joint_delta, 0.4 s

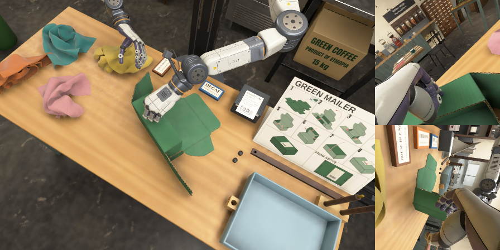R joints 84 64 -116 123 -9 -17 19, 520 -158 127, 83 5 -56, -6 100 1, 57, tips 15 11 124, 21 83 125, 4 84 125, -12 84 121, -28 85 109. L joints 80 25 -92 75 59 -31 36, 717 12 157, 21 -22 -95, -83 48 -29, 0, tips 21 -44 80, 17 -47 124, 6 -43 74, -10 -41 66, -22 -39 60. Torso joints 711. Base. Camera 1052 212 884, -43 -8 -90, -33 94 7

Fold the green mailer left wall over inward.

R552397440302582740515501t500500500i500500500 L498499497497501500498500t500500500i499498501m500500500r500500500l500500500 B500500500
